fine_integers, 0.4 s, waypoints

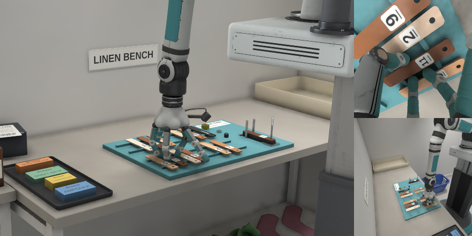R 483 -12 34, 0 0 -100, 22 97 0, 31, tips 0 -22 145, 112 -37 130, 14 20 146, -14 19 146, -112 -36 130. Camera -512 1264 596, 59 -77 -27, -79 -61 3
48277,-1210,3367,3554,31211,32,3089,0,-2240,14520,11227,-3655,12972,1439,1957,14557,-1366,1929,14587,-11197,-3608,12967

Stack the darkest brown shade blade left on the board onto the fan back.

48165,-1244,2932,3463,31240,-2,1590,0,-1800,14435,10920,-3590,13181,1147,1563,14486,-1077,1542,14473,-11018,-3573,13141
